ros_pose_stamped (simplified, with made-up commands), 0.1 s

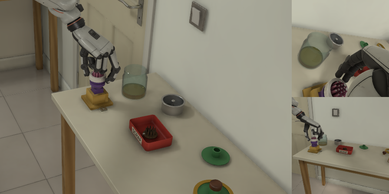R 657 19 923, -1 0 -100, 60 -80 -1, 65, tips 21 23 177, 34 110 178, 9 110 178, -14 57 94, -30 55 84. Camera -93 -1206 1751, 53 66 -54, 81 -58 9
pose: {position: {x: 0.6575, y: 0.0185, z: 0.9226}, orientation: {x: -0.948, y: -0.317, z: 0.005, w: 0.003}}
gripper: {position: 0.0651}
thumb: {thumb_x: 0.0215, thumb_y: 0.0235, thumb_z: 0.1767}
index: {index_x: 0.0336, index_y: 0.1098, index_z: 0.1784}
middle: {middle_x: 0.0086, middle_y: 0.1100, middle_z: 0.1780}
ring: {ring_x: -0.0142, ring_y: 0.0568, ring_z: 0.0940}
little: {little_x: -0.0301, little_y: 0.0553, little_z: 0.0844}

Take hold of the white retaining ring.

pose: {position: {x: 0.6570, y: 0.0177, z: 0.9238}, orientation: {x: -0.877, y: -0.481, z: 0.003, w: 0.004}}
gripper: {position: 0.0653}
thumb: {thumb_x: 0.0214, thumb_y: 0.0237, thumb_z: 0.1767}
index: {index_x: 0.0336, index_y: 0.1105, index_z: 0.1784}
ring: {ring_x: -0.0143, ring_y: 0.0569, ring_z: 0.0934}
little: {little_x: -0.0298, little_y: 0.0554, little_z: 0.0841}
